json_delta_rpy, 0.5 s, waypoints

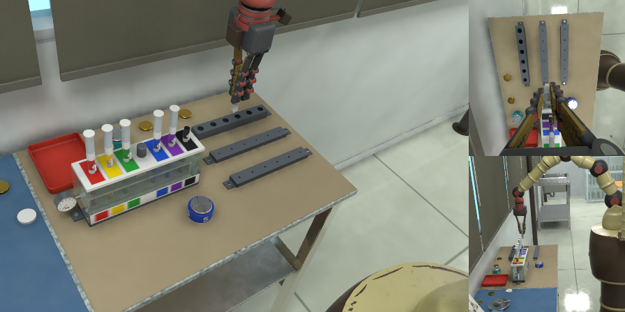R 675 7 213, 0 -1 -100, -99 -16 0, 13. Camera 0 447 782, 59 -41 -69, -43 -89 16

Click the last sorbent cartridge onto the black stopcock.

{"arm": {"position": {"x": -25.8, "y": 114.7, "z": 46.0}, "rotation": {"roll": 0.5, "pitch": 0.3, "yaw": 0.1}, "grip": 0.07}}
